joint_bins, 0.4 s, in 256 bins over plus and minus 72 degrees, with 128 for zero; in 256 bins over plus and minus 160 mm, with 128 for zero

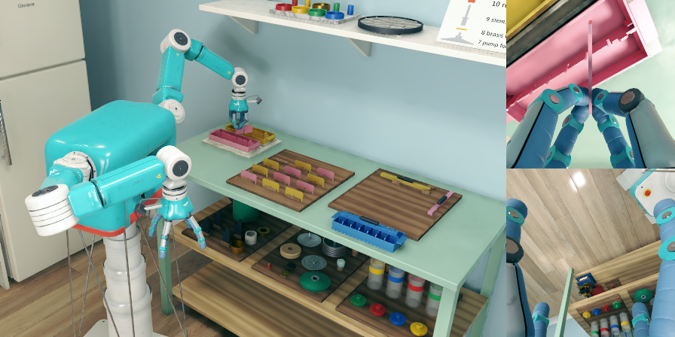R joints 86 82 -61 117 109 -98 -34, 391 -314 206, 0 0 -100, 0 100 0, 126, tips 0 -73 123, 72 0 123, 0 72 123, -72 0 123. L joints 42 139 -83 107 -53 57 -37, 158 667 110, 0 0 -100, 100 -9 0, 0, tips 0 7 122, 7 0 122, 0 -7 122, -7 0 122. Torso joints 398. Base. Camera 989 -1382 1006, -31 84 -44, 93 36 2

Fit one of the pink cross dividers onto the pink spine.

128 128 128 128 128 128 128 255 128 128 128 128 128 128 128 128 128 128 128 128 129 136 114 126 135 124 136 0 128 128 128 128 128 128 128 128 128 128 128 128 128 128 128 128
